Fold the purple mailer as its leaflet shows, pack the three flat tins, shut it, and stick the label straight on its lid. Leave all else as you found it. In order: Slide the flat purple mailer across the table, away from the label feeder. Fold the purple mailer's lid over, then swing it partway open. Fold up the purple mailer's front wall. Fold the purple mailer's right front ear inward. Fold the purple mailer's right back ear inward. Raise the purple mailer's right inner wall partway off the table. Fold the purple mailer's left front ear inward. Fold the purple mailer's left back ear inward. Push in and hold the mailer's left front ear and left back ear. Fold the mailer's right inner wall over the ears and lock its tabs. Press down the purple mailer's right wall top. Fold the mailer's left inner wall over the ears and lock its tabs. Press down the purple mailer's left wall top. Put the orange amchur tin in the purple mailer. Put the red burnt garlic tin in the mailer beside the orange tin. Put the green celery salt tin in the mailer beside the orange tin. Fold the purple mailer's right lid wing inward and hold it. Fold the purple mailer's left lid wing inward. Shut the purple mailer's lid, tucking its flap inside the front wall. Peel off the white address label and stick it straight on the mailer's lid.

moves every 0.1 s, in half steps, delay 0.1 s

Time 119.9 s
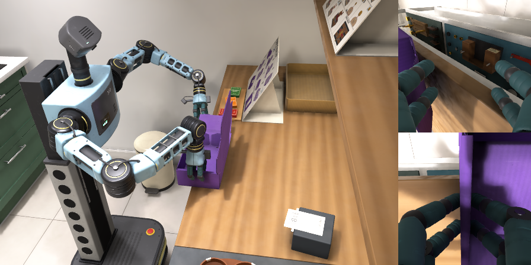C535 R485730509500600500520500598003t518492630i519511630m481510631r481491631e428683457 L489736612502569428513571569067t519542631i519458631m481459631r481542631e422677681

L539412426511508506500m500498500e568506469
L538418418514508508500
L534424408518510507500
L527434402522510508500m500500501
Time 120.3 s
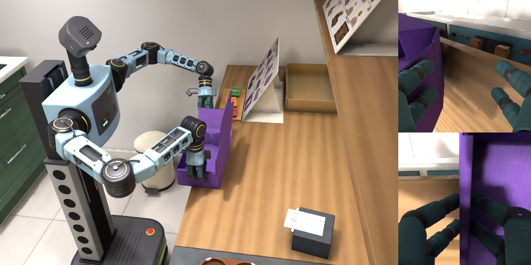C535 R485730509500600500520500598003t519492630i519511630m481510631r481491631e428683457 L495722600497573432514567572067t519542631i519459631m481457631r481542631e433678675

L517446395526510507500i500498500m500501500
L509458393527508505500
L499474392529506501500
L491488394530502497500i500497500
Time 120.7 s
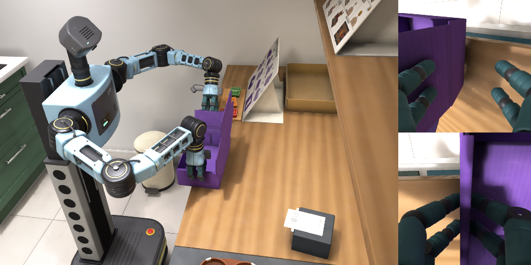C535 R485730509500600500520500598003t519492630i519511630m481510631r481491631e428683457 L498714584490582444516557580066t519542631i519459631m481458631r481542631e448677663

L484508399530500495500
L482528412529500493500i500496500
L485546428533500492500
L488558447539500491500
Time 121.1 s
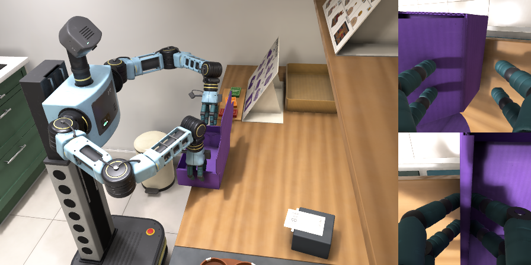C535 R485730509500600500520500598003t518492630i519511630m481510631r481492631e428683457 L496716570491590458518543589066t519542631i519460631m481458631r481542631e457675652

L492564467545500490500i500495499
L495564483547498489500
L497562494547500489500
L498558498545500490500i500501500
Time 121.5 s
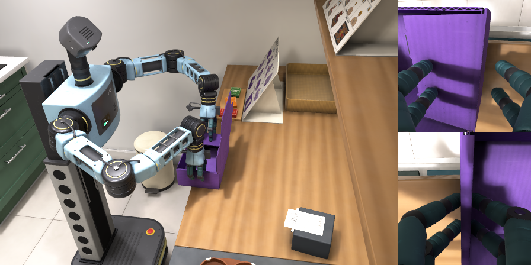C535 R485730509500600500520500598003t518492630i519511630m481510631r481492631e428683457 L496726564496598481519520596070t519542631i519455630m481458631r481542631e462674641

L498548500537500493500i500502501m500499501
Li500503501
hold
hold
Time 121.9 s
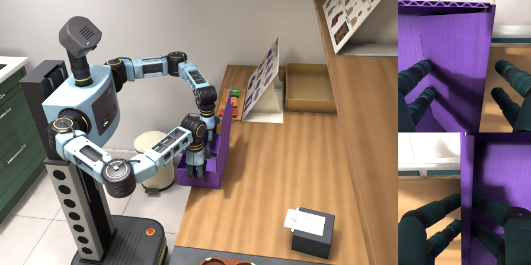C535 R485730509500600500520500598003t519492630i519511630m481510631r481492631e428683457 L496733565500600499519501598069t519542631i519457631m481456631r481542631e464674635

Lm500502500
hold
L500502500t500495500i500501500m500499500r500495500
L500504502i500499500m500499500
L500508502t500495500i500499500
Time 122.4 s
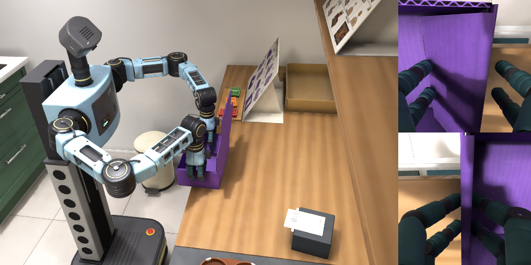C535 R485730509500600500520500598003t518492630i519511630m481510631r481492631e428683457 L496733565500600500519500598067t519540631i519457631m481456631r481540631e464674635

L499510504t500495500i500499500r500495500
L498510502t500495500r500495500
L498508502t500495500r500495500
L500508502t500495500r500495500e500494500
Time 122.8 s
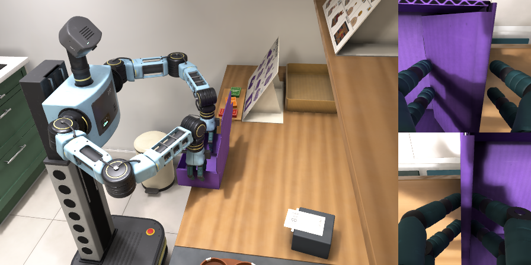C535 R485730509500600500520500598003t518492630i519511630m481510631r481492631e428683457 L496734565500600500519500598062t519534631i519456631m481455631r481535631e464675635

L501506504t500495500r500495500e500496500
L501506506t500495500r500495500
Rt500518491i500467478r500534475 L499502506t500495500r500495500
L499502506t500495500r500494500
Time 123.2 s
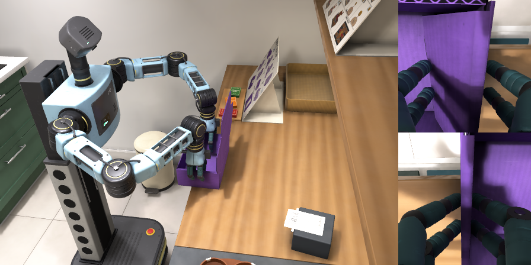C535 R485730509500600500520500598003t518492630i519511630m481510631r481492631e428683457 L496735566500600500519500598057t519528631i519455631m481455631r481530631e464674636

L499500506t500495500r500494500
L501500506t500495500m500501500r500494500
R498508498500498500500 L501500506t500495500i500501500m500501500r500494500
L501500506t500495500i500501500m500501500r500494500
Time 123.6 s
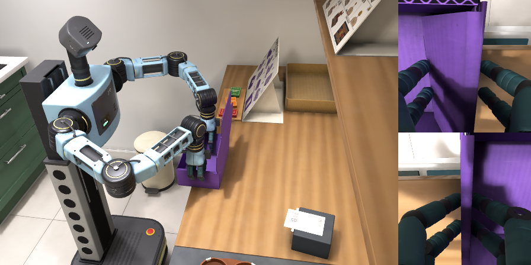C535 R485730509500600500520500598003t519492630i519511630m481510631r481492631e428683457 L496735567500600500519500598052t519522631i519454631m481454631r481523631e463674636

L499500506t500495500i500501500m500501500r500494500
L499500506t500495500i500501500m500501500r500494500
L499498506t500495500i500501500m500501500r500494500
L501498508t500495500r500494500
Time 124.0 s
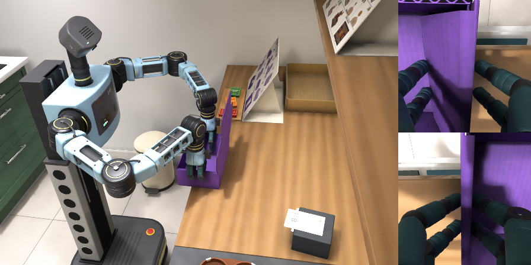C535 R485730509500600500520500598003t519492630i519511630m481510631r481492631e428683457 L496735568500600500519500598047t519516631i519453631m481452631r481517631e463674637

L501498508t500495500i500501500r500494500
L501498508t500495500r500494500
L501498506t500495500r500494500
L501496506t500495500r500494500
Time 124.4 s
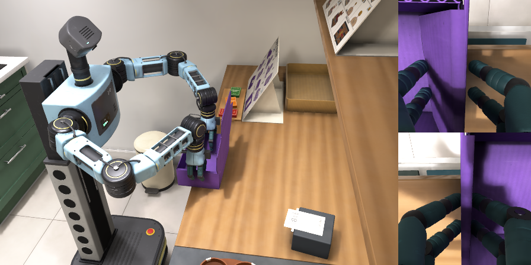C535 R485730509500600500520500598003t519492630i519511630m481510631r481492631e428683457 L496735569500600500519500598042t519510631i519452631m481452631r481510631e463674638

L499498506t500495500m500502501r500495500
L499498506t500495498i500511501m500511501r500492496
L499500506
Lt500496497i500513500m500513500r500493496
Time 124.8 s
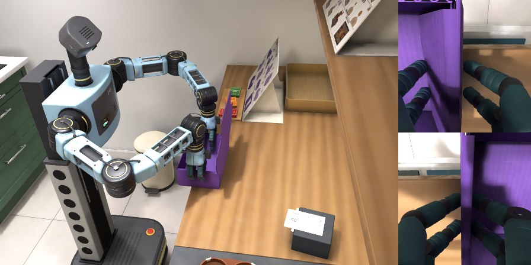C535 R485730509500600500520500598003t519492630i519511630m481510631r481492631e428683457 L497735570500600500519500598034t519504630i519454631m481454631r481503630e463674639

Li500510500m500510500r500495498
Lt500497499i500510499m500510499r500494498
Lt500496499i500510499m500510499r500493497
Lt500495499i500511499m500511499r500492497
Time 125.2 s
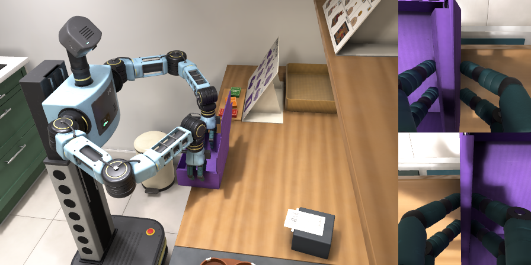C535 R485730509500600500520500598003t519492630i519511630m481510631r481492631e428683457 L497735570500600500519500598024t519502629i519462631m481461631r481500629e463674639

Lt500495498i500512499m500512499r500491495
Lt500495498i500513499m500513499r500490495
Lt500494497i500514499m500514499r500488494
Lt500493496i500514498m500514498r500487493
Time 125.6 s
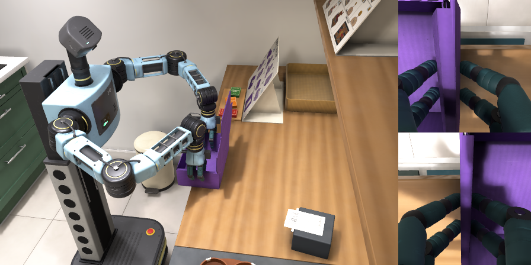C535 R485730509500600500519500598003t519492630i519511630m481510631r481492631e428683457 L497735571500600500519500598021t519501629i519463631m481463631r481500629e463674639

L500498500i500516498m500516498r500486492
L500498502t500492495i500517497m500517497r500485491
Ri500467477m500468479r500535474 Lt500491495i500519497m500519497r500484490
Li500520496m500520496r500483489
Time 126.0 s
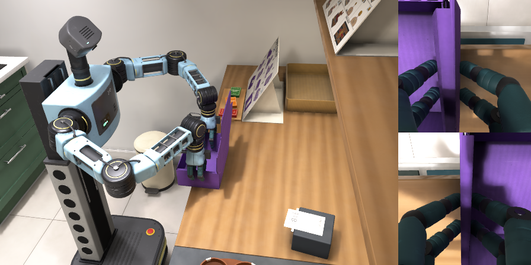C535 R485730509500600500520500598003t519492630i519511630m481510631r481492631e428683457 L497735571500600500519500598020t519500628i519464631m481463631r481499629e463674639

Lt500491495i500521496m500521496
Lt500490494i500523495m500523495r500482487
Lt500489494i500524495m500524495r500481487
Lt500489493r500480486
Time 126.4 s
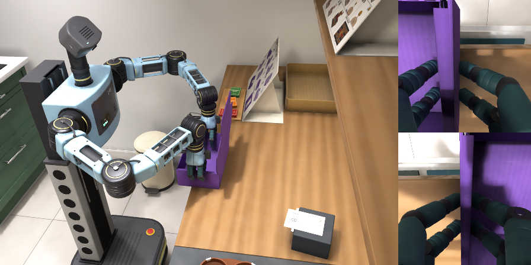C535 R485730509500600500520500598003t519492630i519511630m481510631r481492631e428683457 L497735571500600500519500598016t519499628i519467631m481466631r481498628e462674639

Lt500489493i500521495r500480486
Lt500489493m500518496r500480486
Lt500486493i500519494m500519494r500477485
L497500496i500520493m500521493r500477484
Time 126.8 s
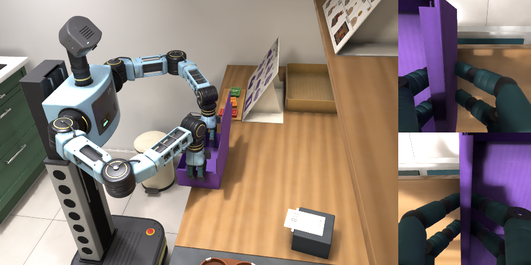C535 R485730509500600500520500598003t519492630i519511630m481510631r481491631e428683457 L497735571500600500519500598004t519495626i519475630m481474630r481494626e462674639

Lt500485492i500522492m500522492r500476482
L497500496t500485491i500524492m500524492r500476481
Lt500485490i500525491m500526491r500475480
Li500526490
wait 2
Lt500489493i500519494m500519494r500482486
Lt500497498i500506499m500506499r500494497
Lt500501500i500499500m500499500r500501500
Lt500503500i500497500m500497500r500503500
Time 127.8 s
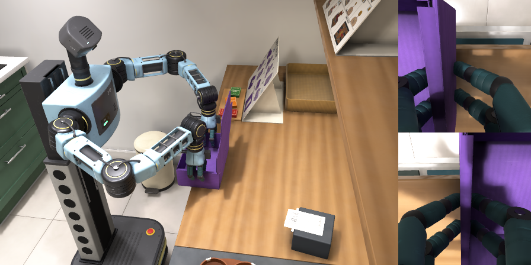C535 R485730509500600500520500598003t519492630i519511630m481510631r481491631e428683457 L497735572500600500519500598005t519494627i519473630m481473631r481493628e462674639

Lt500507500i500495500m500495500r500507500
Lt500529502i500480500m500481500r500527501
Lt500547501i500471500m500471500r500548500
Lt500536502m500475500r500542501
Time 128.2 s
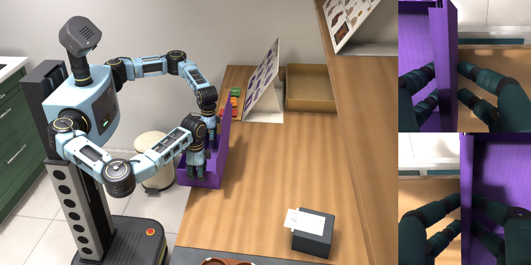C535 R485730509500600500520500598003t519492630i519511630m481510631r481492631e428683457 L497735571500600500519500598031t519511629i519463631m481463631r481507629e462674639

Lt500523501i500487500m500487500r500528501
Lt500507501i500499500m500499500r500511501
Li500506500m500506500r500503501
Li500509500m500509500
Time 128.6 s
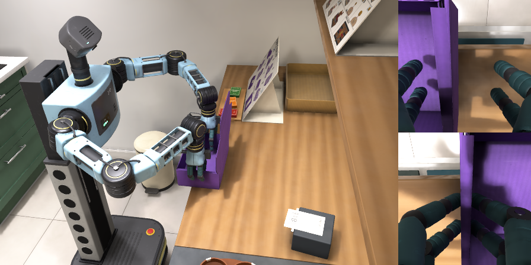C535 R485730509500600500520500598003t519492630i519511630m481510631r481492631e428683457 L497735571500600500519500598080t519542631i519446631m481446631r481542631e462674639

Li500510500m500510500
Li500508500m500508500
hold
Lm500503500
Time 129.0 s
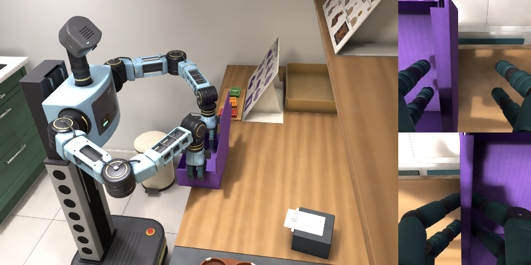C535 R485730509500600500520500598003t519492630i519511630m481510631r481492631e428683457 L497735571500600500519500598070t519542631i519456631m481455631r481542631e462674639

hold
L502496498501506492500
L503494493501518482500
L506490491501526471500
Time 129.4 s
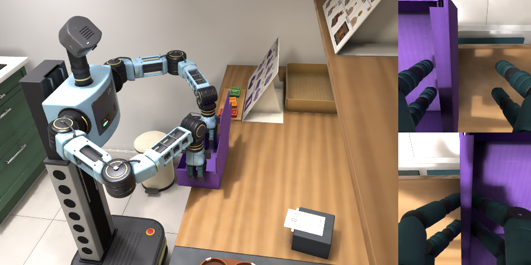C535 R485730509500600500520500598003t519492630i519511630m481510631r481492631e428683457 L497735571503600500522499597069t519542631i519457631m481457631r481542631e462674640

L506490489500532467500
L506488489502534465500
L502488489504534465500
L500486490506534464500
